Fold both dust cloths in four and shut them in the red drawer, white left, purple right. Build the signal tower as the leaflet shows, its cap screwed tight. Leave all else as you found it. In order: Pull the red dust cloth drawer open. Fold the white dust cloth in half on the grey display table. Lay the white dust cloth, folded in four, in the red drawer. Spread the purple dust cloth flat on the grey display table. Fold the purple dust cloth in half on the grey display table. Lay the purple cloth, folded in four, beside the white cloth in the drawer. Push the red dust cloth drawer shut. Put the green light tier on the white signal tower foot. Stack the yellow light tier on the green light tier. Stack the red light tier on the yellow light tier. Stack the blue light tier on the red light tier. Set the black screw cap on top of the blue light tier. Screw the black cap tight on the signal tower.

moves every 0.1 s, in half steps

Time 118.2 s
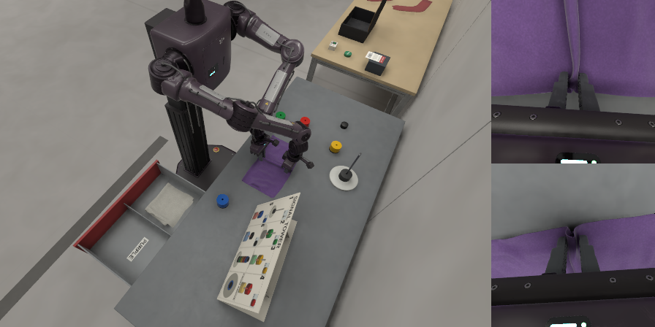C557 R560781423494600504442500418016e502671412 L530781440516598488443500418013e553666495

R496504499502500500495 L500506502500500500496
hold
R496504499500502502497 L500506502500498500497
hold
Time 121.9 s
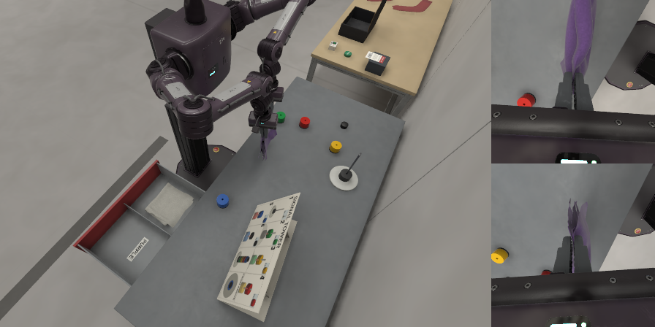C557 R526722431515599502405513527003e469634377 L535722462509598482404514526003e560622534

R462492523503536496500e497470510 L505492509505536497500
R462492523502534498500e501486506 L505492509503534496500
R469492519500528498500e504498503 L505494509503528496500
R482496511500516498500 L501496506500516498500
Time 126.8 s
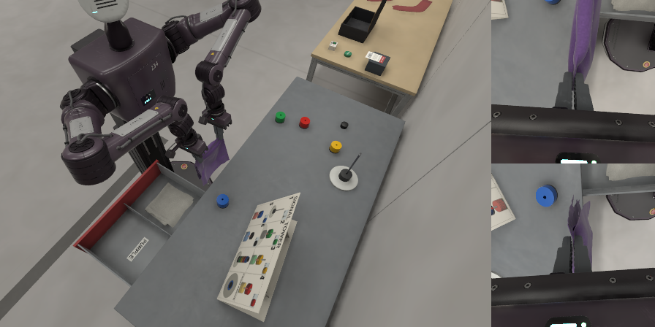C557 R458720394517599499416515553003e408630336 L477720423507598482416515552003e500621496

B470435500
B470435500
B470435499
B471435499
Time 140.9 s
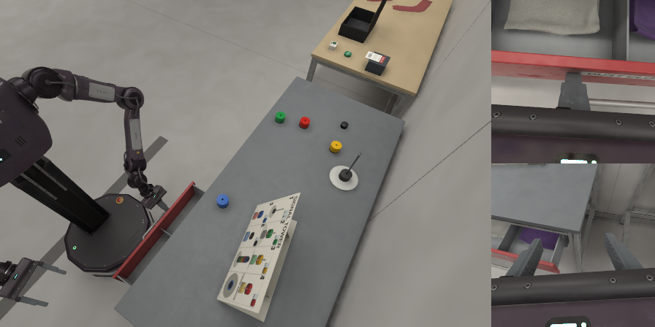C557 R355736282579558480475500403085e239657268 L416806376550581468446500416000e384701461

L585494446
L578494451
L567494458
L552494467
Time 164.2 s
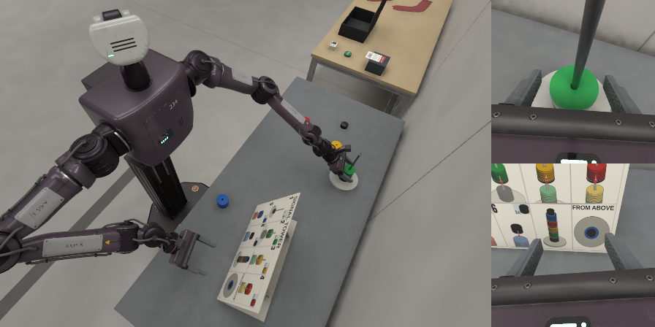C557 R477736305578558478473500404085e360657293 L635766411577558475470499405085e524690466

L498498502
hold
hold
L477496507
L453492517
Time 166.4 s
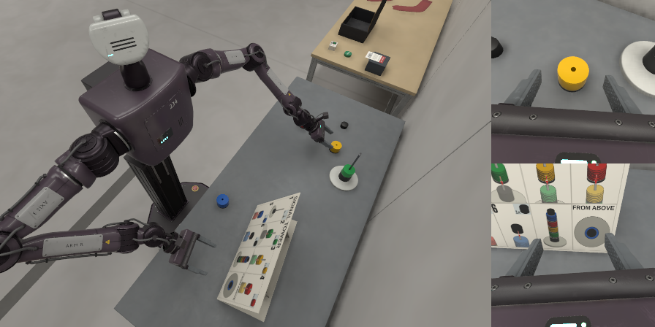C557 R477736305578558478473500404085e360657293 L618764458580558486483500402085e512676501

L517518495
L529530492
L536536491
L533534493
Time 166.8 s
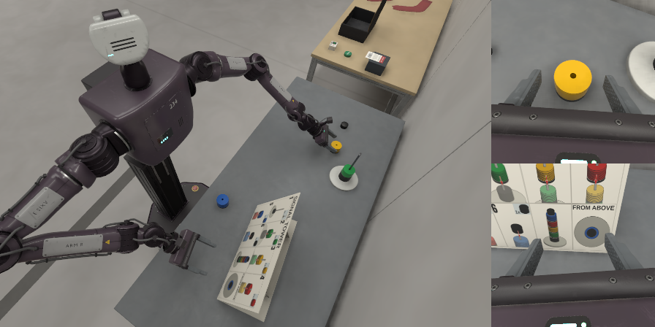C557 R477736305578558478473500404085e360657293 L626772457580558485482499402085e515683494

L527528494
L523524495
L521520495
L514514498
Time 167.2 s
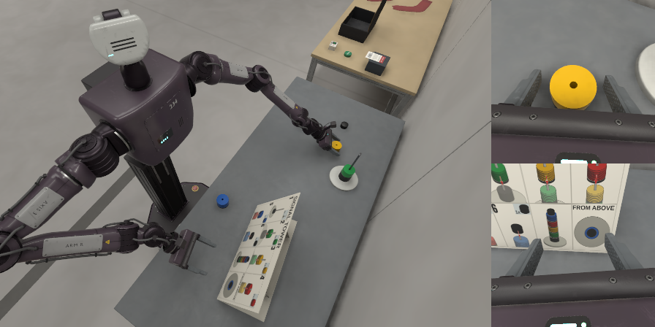C557 R477736305578558478473500404085e360657293 L631777456580558485482500402085e517690484

hold
L498498500
hold
L498498502500498500465
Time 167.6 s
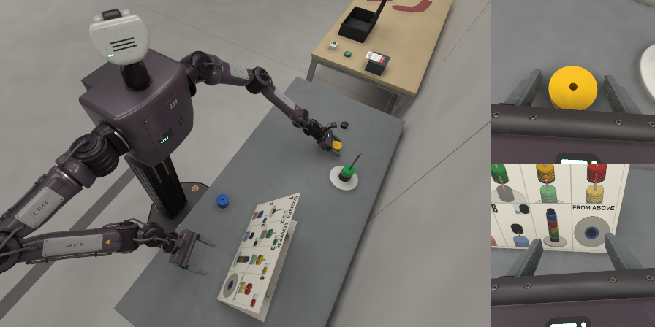C557 R477736305578558478473500404085e360657293 L632778456580558486483500402085e518691482

hold
hold
hold
hold
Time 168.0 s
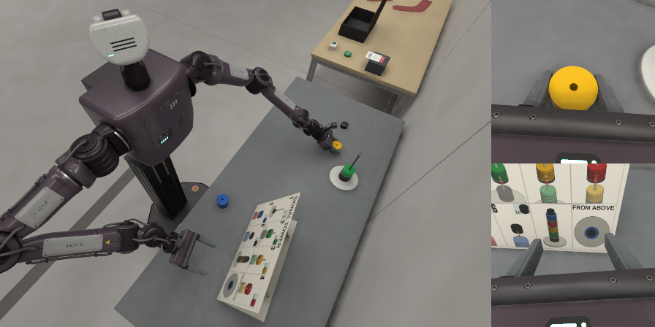C557 R477736305578558478473500404085e360657293 L632778456580558486483500401054e518691482

hold
hold
L498496500500500500494
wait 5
L496482499
L498464500
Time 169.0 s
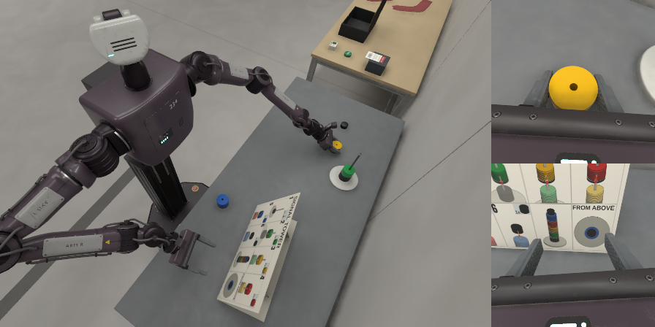C557 R477736305578558478473500404085e360657293 L632777455580558486483500401054e518690483

L498440498500502500500
L497420491
L499408480500504500500
L499402467500506500500
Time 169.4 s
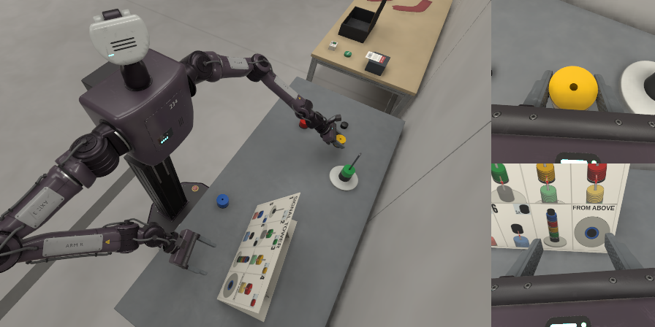C557 R477736305578558478473500404085e360657293 L632761453580558485481500402054e517681492

L500404460500506500500
L501404454500506500500e506460511
L499404453500506500500
L499404455500506500500
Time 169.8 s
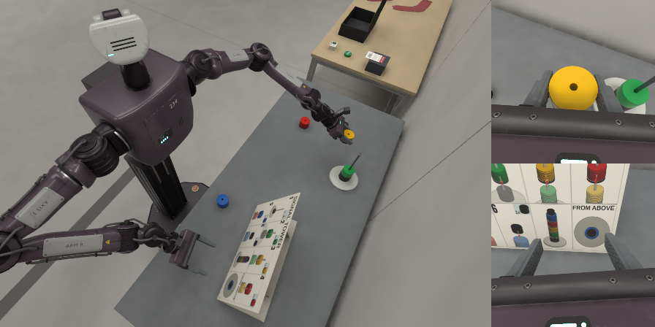C557 R477736305578558478473500404085e360657293 L632740444579558481477500403054e518671496

L499406453500508500500
L502406450500508500500
L502420436500506500500
L500440419500504500500
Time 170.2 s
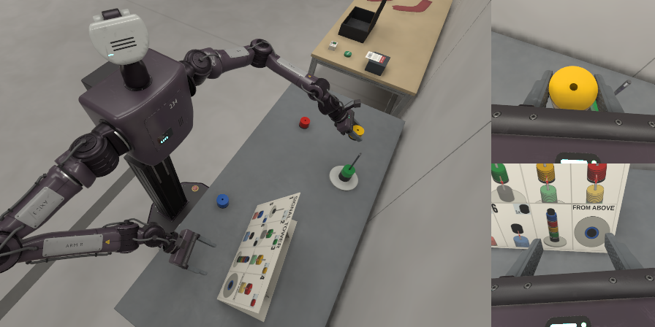C557 R477736305578558478473500404085e360657293 L633720432578558477472500404054e520668495

L501466413
L503488417
L502498436
L498502457
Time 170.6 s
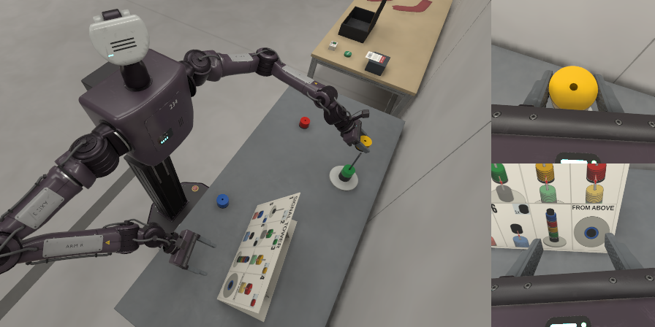C557 R477736305578558478473500404085e360657293 L634717414578559477471500404054e525670485

L497504479
L497510491
L498514498
L498514500
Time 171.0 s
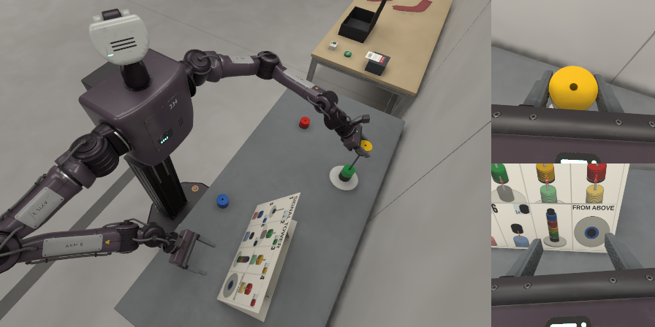C557 R477736305578558478473500404085e360657293 L634719411578558477471500404054e526671482

hold
hold
L496498501
hold
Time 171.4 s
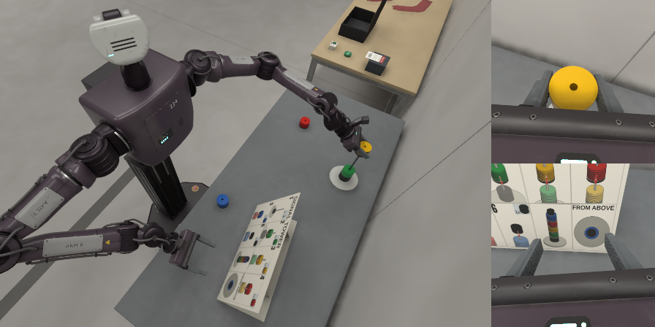C557 R477736305578558478473500404085e360657293 L634720411578558477471500404054e526672482

hold
L498500500
L500502500
L500506500
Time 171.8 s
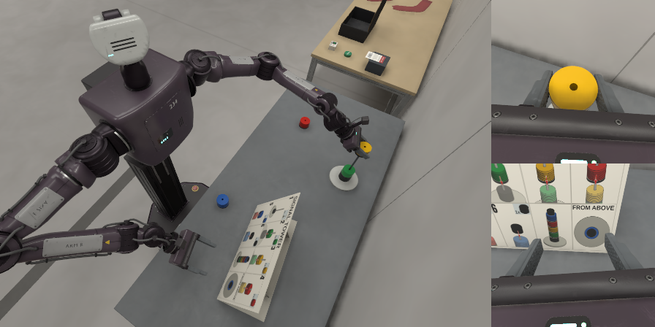C557 R477736305578558478473500404085e360657293 L635721411578558477471500404054e526672482

L498508500
L496508499
L496508501
L498508502
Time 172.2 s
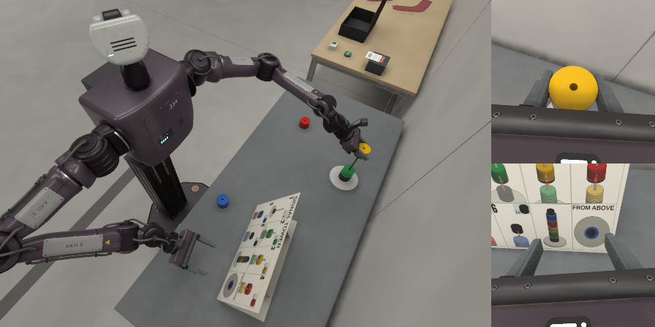C557 R477736305578558478473500404085e360657293 L634723411578558477471500404054e526673481

L498508502
L498504502
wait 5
L498496502
hold
hold
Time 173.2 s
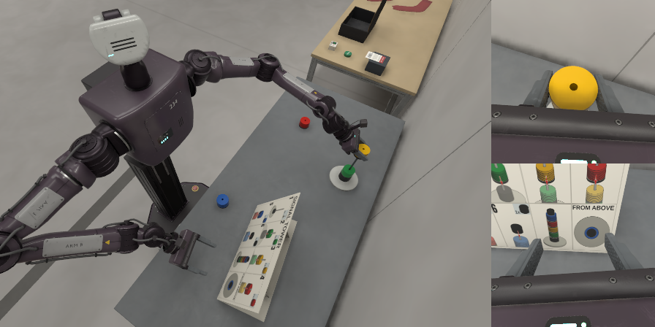C557 R477736305578558478473500404085e360657293 L635724411578558477471500404054e526673481

L498518502
L498542502
L496564501
L494598501
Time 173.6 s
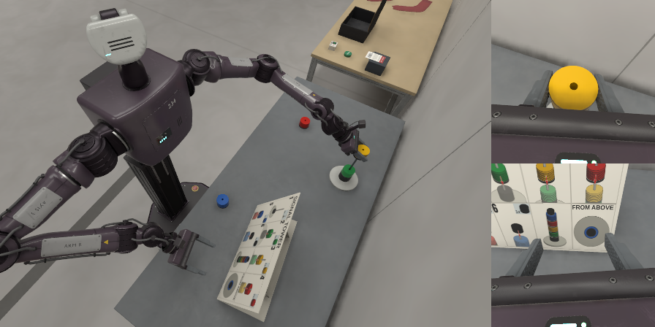C557 R476735305578558478473500404085e360657293 L634730411578558476471500404054e526675480

L502598500
L496576501
L495552503
L496536501
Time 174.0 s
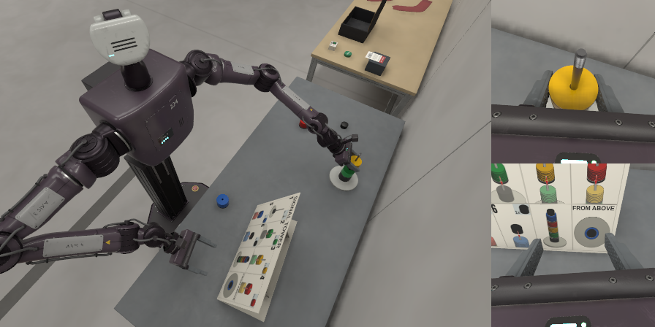C557 R477736305578558478473500404085e360657293 L635748411578558476471500404054e525682475

L496528501
L496524501
L498520502
L498516502500500500531
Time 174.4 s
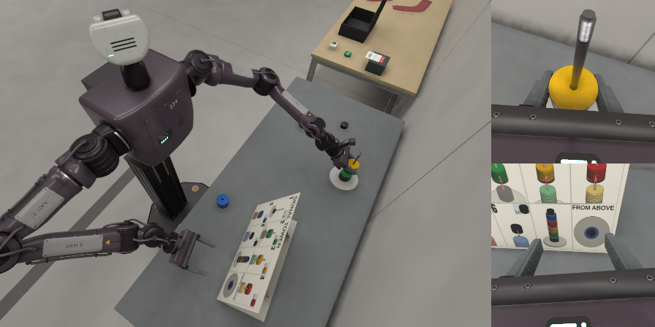C557 R477736305578558478473500404085e360657293 L635754411578558477471500404054e525684472

L496508501
hold
hold
hold
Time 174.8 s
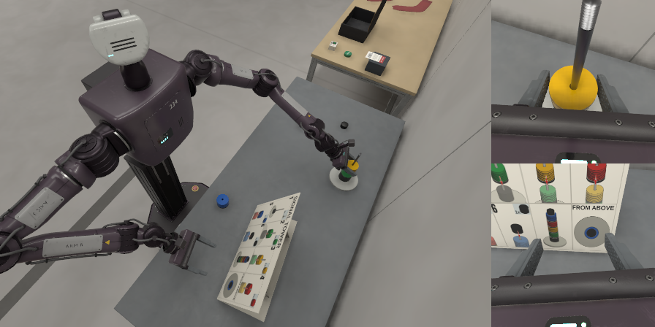C557 R477736305578558478473500404085e360657293 L634755411578558477471500404070e525685472

hold
hold
hold
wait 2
L479494507
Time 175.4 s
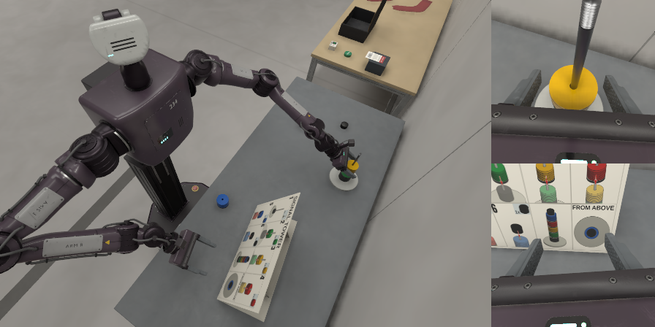C557 R477736305578558478473500404085e360657293 L634755411578558477471500404085e525685472

L453492515
L429490530
L415488542
L421494565500496500500
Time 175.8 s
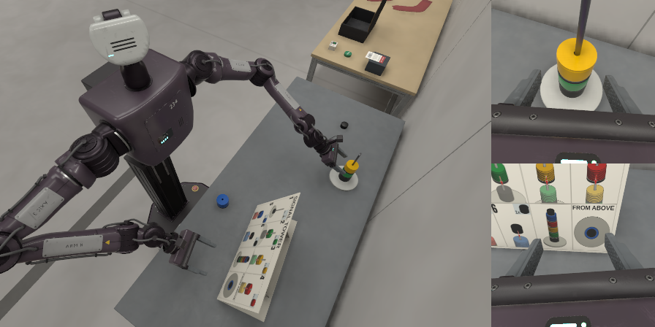C557 R477736305578558478473500404085e360657293 L620753416578558477471500404085e520681487

L437504583500494500500
L451512594500492500500
L459514599500490500500
L460514601498490500500
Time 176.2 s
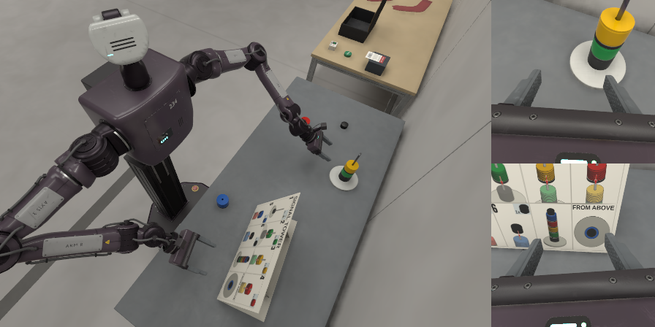C557 R477736305578558478473500404085e360657293 L608756436579558482478500403085e512674502

L458512601500492500500
L458512601500492500500
L458512601500490500500
L459512599500490500500
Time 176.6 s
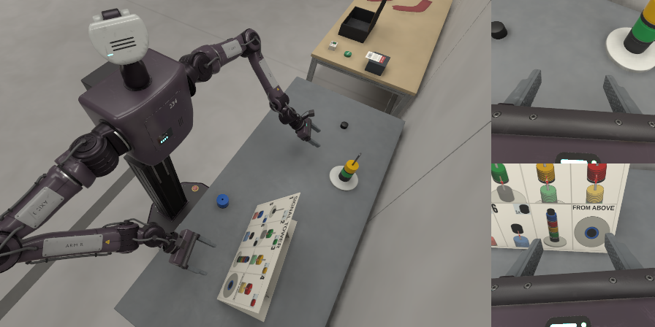C557 R477736305578558478473500404085e360657293 L599759459580558487484500401085e506664510

L459512599500492500500
L459512599500492498500
L458512601500490498500
L459512599500490500500
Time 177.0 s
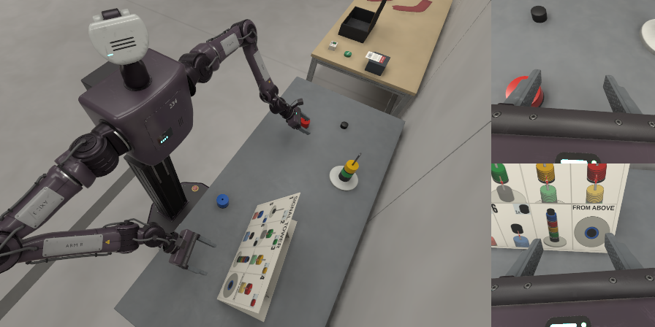C557 R477736305578558478473500404085e361657293 L590762481581558493491499400085e502657514

L461510593500492500500
L469508572500494500500
L478506549502494500500
L488502526
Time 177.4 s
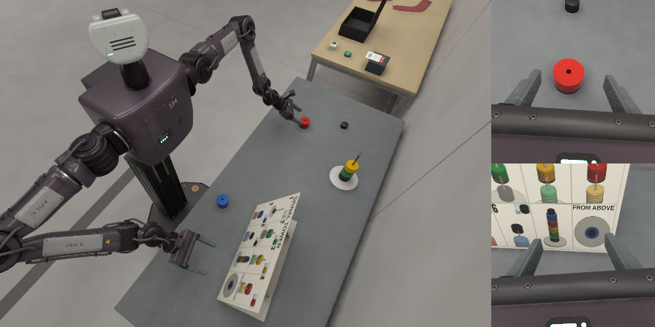C557 R477736305578558478473500404085e361657293 L583764497581558497497500400085e500653515

hold
hold
hold
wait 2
L498500498
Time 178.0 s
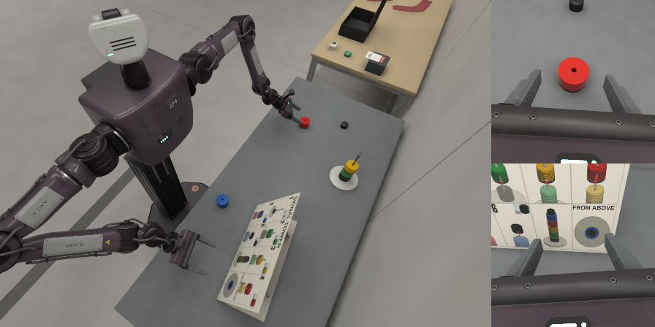C557 R477736305578558478473500404085e361657293 L583764498581558498497500400085e500653515

hold
L498500498
hold
hold
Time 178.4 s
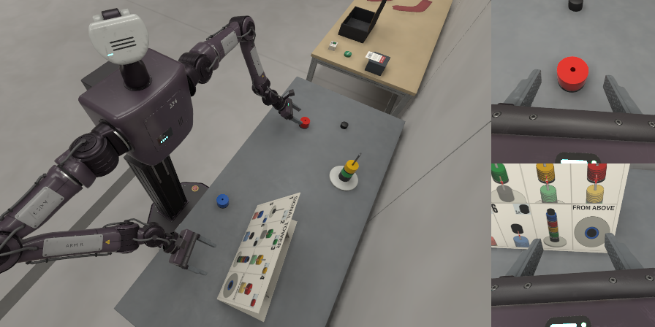C557 R477736305578558478473500404085e361657293 L583764498581559498497500400085e500653515

L510510500
L525524498
L533534497
L535536499
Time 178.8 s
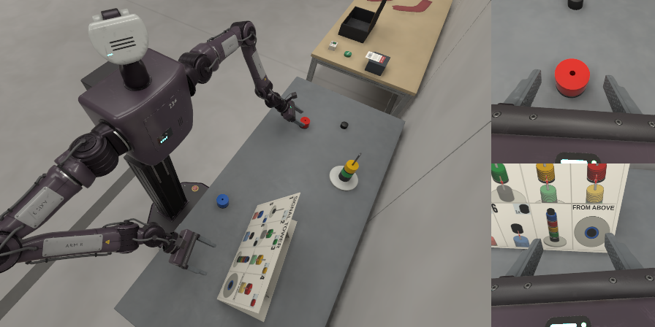C557 R477736305578558478473500404085e361657293 L588769497581558498497500400085e502660514

L533534499
L527528498
L522522499
L518518499
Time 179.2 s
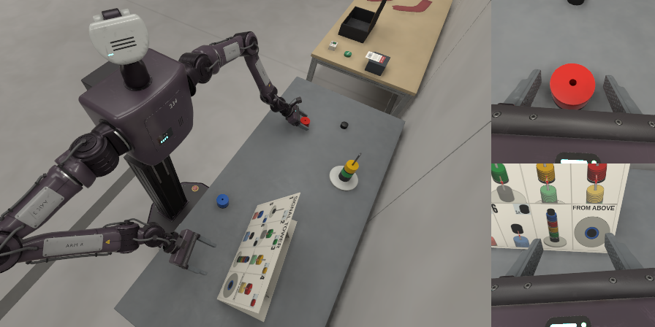C557 R477736305578558478473500404085e361657293 L595777497581559498497500400085e504669511

L510508500e510514489
hold
L498496500
L496498499500500500464
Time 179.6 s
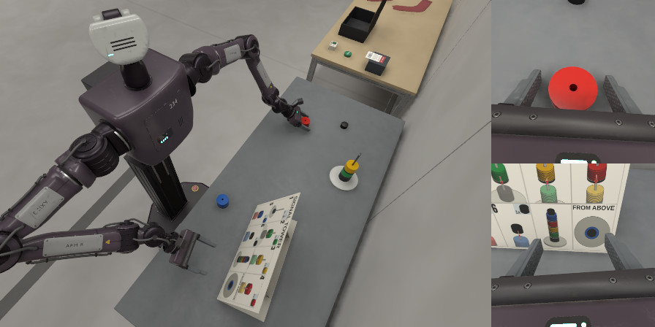C557 R477736305578558478473500404085e360657293 L596778497581558498497500400085e505670510

L496498499
hold
hold
hold
